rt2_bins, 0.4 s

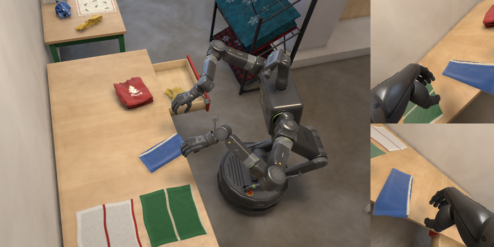R 591 19 953, 13 2 -99, 97 18 14, 39, tips 14 20 124, 21 74 126, 4 74 125, -13 75 122, -27 76 110. L 563 294 973, 21 0 -98, -98 0 -21, 40, tips 14 -19 124, 21 -74 125, 4 -74 125, -12 -75 122, -28 -76 110. Base. Camera 733 1224 2383, -9 -61 -78, -100 7 6

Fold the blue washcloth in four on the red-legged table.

0 101 137 108 137 96 139 151 128 128 128 128 128 128 128 128 128 128 128 128 128 128 128 125 127 124 128 126 117 149 128 128 128 128 128 128 128 128 128 128 128 128 128 128 128 128 128 128
